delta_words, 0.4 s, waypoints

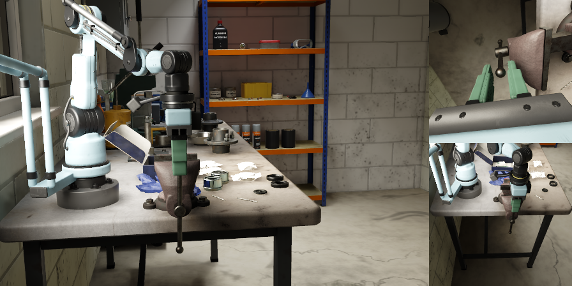R -75 216 986, 0 100 0, -12 0 99, 27. Camera 1217, 0 17 99, 100 2 0

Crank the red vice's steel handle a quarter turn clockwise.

R right 1 up 60 near 8 tipaway 0 open 37
